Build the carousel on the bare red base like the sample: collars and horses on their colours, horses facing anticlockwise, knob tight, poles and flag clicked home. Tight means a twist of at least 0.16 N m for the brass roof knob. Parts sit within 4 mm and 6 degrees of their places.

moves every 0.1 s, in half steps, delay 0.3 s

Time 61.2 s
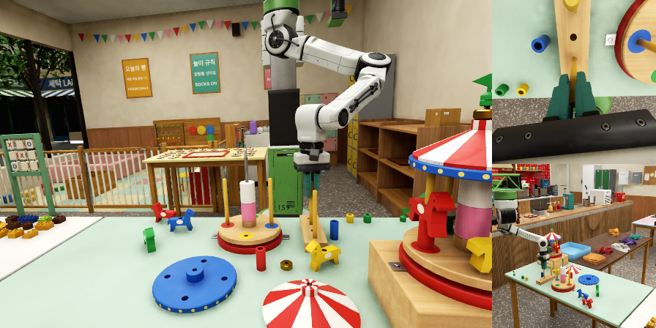C512 R548566439500600501400500497011e610472480

R487430494
R449432481
R409442466
R382456458499500498500
R374470453e403498410
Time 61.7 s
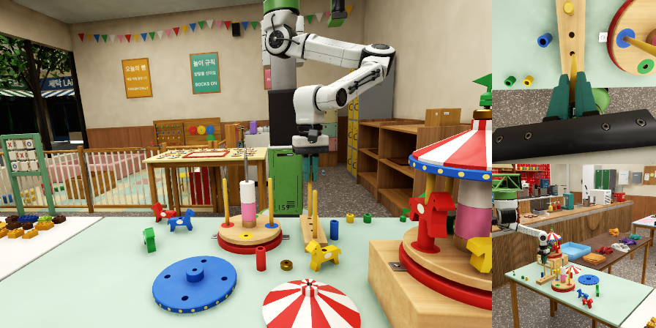C512 R543550437499600500400499497011e611465477

R368484452
R370500451
R383528457
R405552464
R444560479
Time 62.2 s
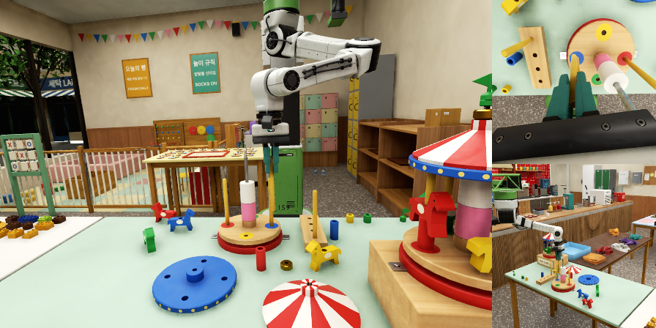C512 R510544425500600501400500497011e584465455

R480552491
R499532498
hold
hold
hold
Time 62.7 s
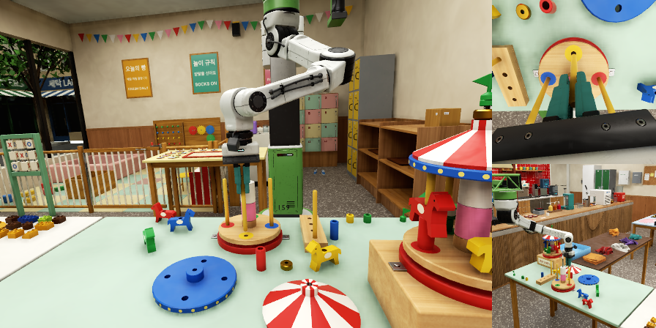C512 R497556420500600500400500497011e569473452

R503500501
R502504499
R502508499e499496498
R502510499
R502510499
R501510502
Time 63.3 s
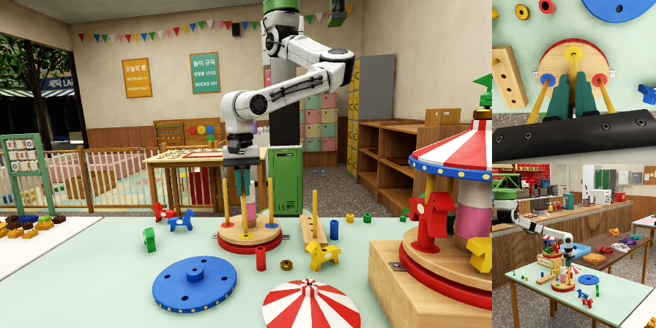C512 R497557420500600500400500497011e569473452

R499510503
hold
R500502500
hold
hold
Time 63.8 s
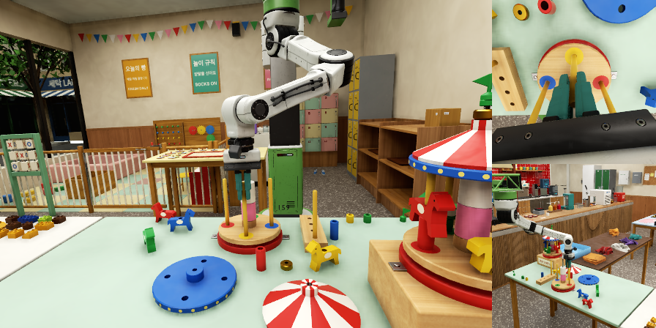C512 R497560420500600500400500497011e569474452

R500506500
R500512500
R500516500
R500516500
hold
hold
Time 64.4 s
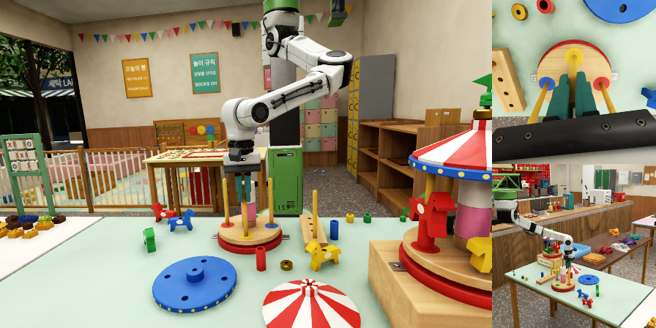C512 R497561420500600500400500497011e568475452

R501506502
R501498502
R501496502
hold
hold
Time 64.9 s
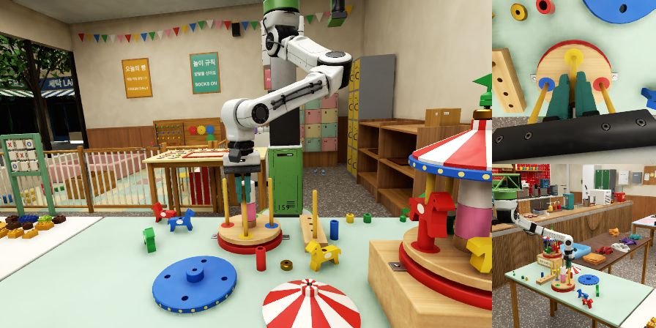C512 R497561420500600500400500497011e568475452

hold
R500500500
R500502500500500500511
hold
hold
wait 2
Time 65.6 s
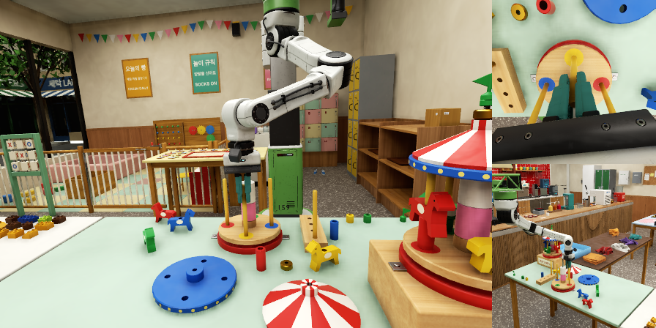C512 R497561420500600500400500497011e568475453

hold
hold
hold
R500472500
R500442500500500500508
R504420499
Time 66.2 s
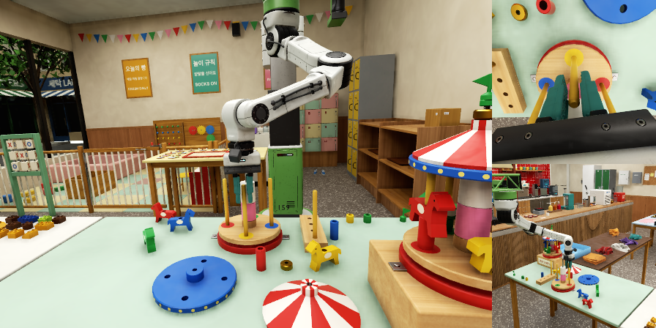C512 R497561420500600500400500497022e568475453

R514420500500498500500e528456491
R560444497500490500500e559464509
R607478492500484500500e588480533
R634506494502480499500
R637520494502478499500
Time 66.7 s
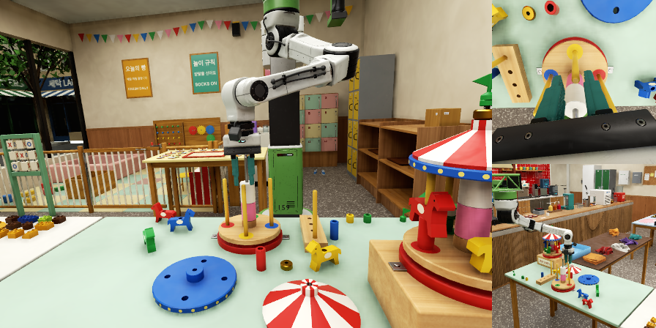C512 R500545420500600499400500496030e576466452

R630526494500480500500
R622526492500482500500
R592520495500486500500e545502540
R560514497500490500500e528496525
R531506499
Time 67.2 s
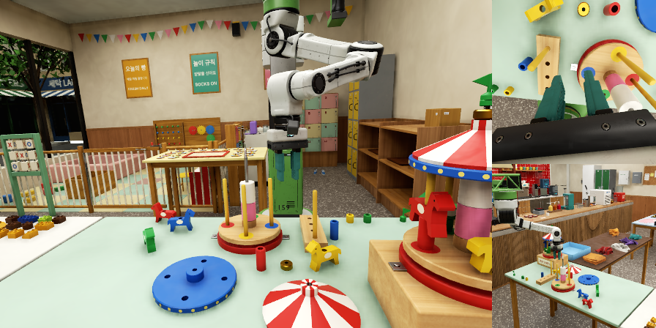C512 R534548418500600500402500478030e599467466

hold
hold
hold
hold
R500520500
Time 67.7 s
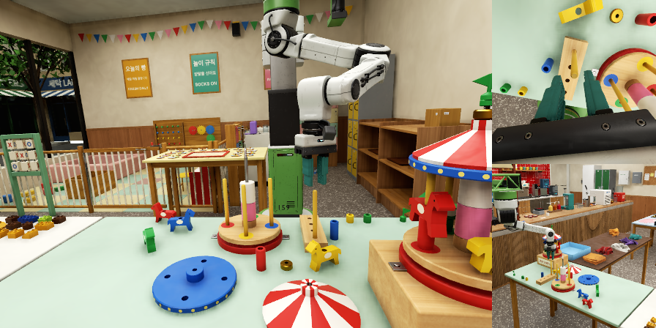C512 R545551417500600500404500472030e603467470

R499540498
R497554499
R498558501500500500470
R498552501
R500538500
R500520500
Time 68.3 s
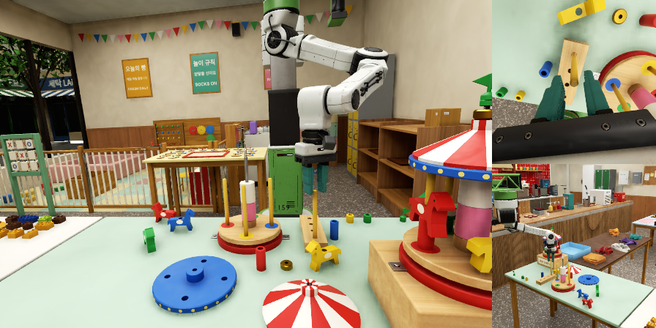C512 R545559416500600500404500472030e600472470

hold
hold
hold
hold
hold
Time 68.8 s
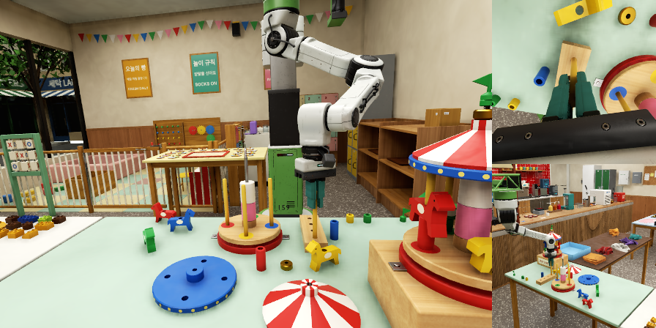C512 R545566417500600500404500472011e599475471

R500476500
R500450500
R500432500
R498424504500498500500e519456492
R488404510500490500500
R475388521502482499500
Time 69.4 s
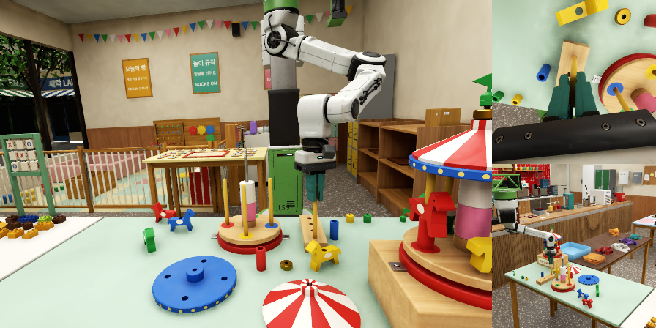C512 R545558417500600500404500472011e601471470

R459384536502470499500
R444392549500460500500e502458484
R430404560500450500500e491468479
R419420567503444501500e477484472
R411446575503438501500e464502466
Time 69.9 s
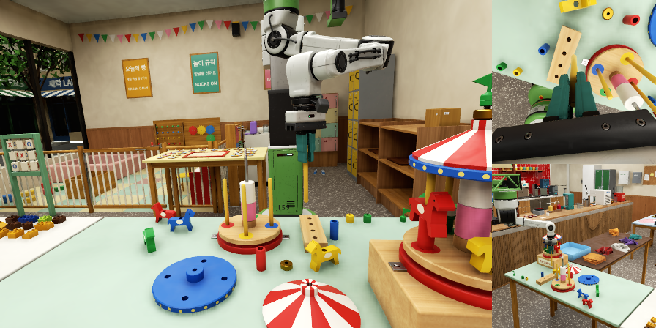C512 R537530424500600499412500453011e605459468

R407474580500434500500
R408514579500434500500
R416552572500440500500
R433590555501452502500
R454614540501466502500
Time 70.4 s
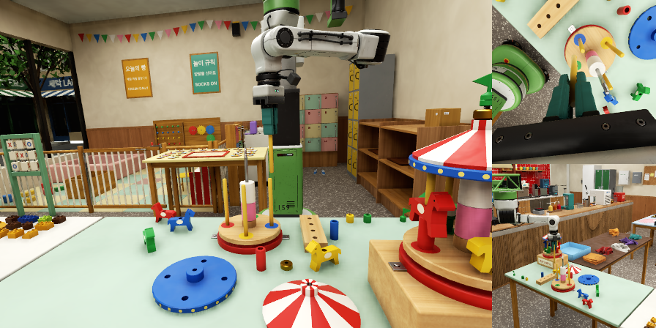C512 R514519444500600499450500413011e595461460

R472624523500480500500e471570521
R484618513500490500500e478556521
R494592506500494500500e489540519
R499560503
R500528500
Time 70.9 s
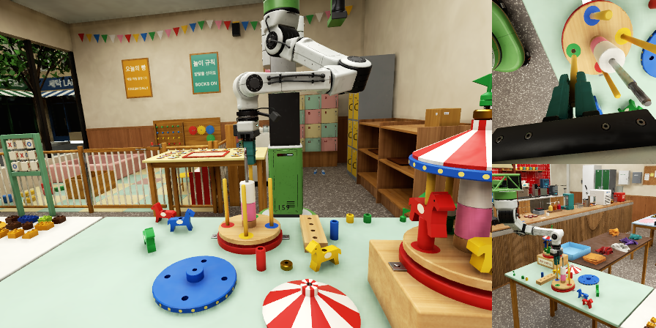C512 R503548453500600500476500403011e584480463

hold
R502500499
hold
hold
R500500500
R500504500
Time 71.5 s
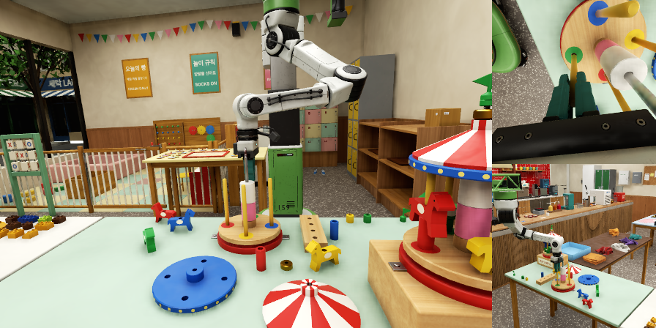C512 R503556453500600500477500403011e583484465

R502508499
R501510502
R501510502
R500510500
R500506500
hold
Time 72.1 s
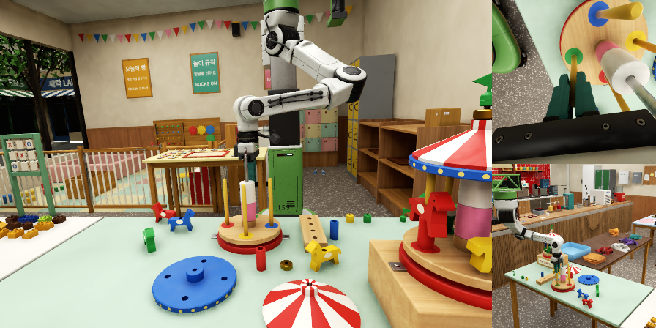C512 R503558453500600500477500403011e583484465

hold
R500506500
R500514500
R500516500
R500514500
